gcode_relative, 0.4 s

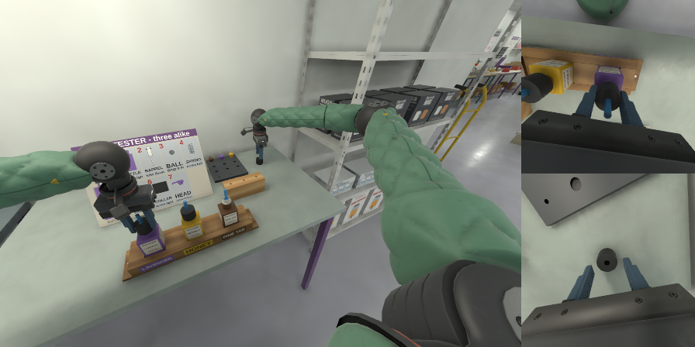R 929 -417 59, 0 0 -100, 98 -17 0, 53. L 568 117 141, 0 0 -100, 12 99 0, 39. Base. Camera 144 -40 542, 73 -36 -58, -44 -90 0

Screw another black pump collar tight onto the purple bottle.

T2 G91 G1 X0.1 Y0.4 Z-0.6 A-0.1 B-0.4 C-45.8 S31.0
